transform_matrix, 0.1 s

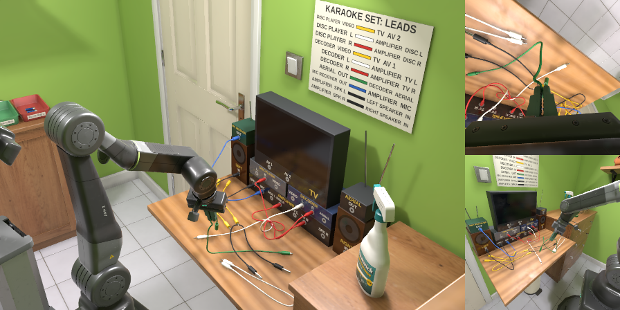R 432 -55 952, 36 17 -92, -42 91 0, 3. Base. Camera -393 -850 1822, 66 57 -49, 65 -76 -1
matrix: -0.832 -0.420 0.362 0.432 -0.385 0.908 0.168 -0.055 -0.399 0.001 -0.917 0.952; gripper: 0.003
base: 0.000 0.000 0.000

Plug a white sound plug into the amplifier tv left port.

matrix: -0.825 -0.428 0.370 0.432 -0.391 0.904 0.174 -0.054 -0.409 -0.001 -0.912 0.955; gripper: 0.000
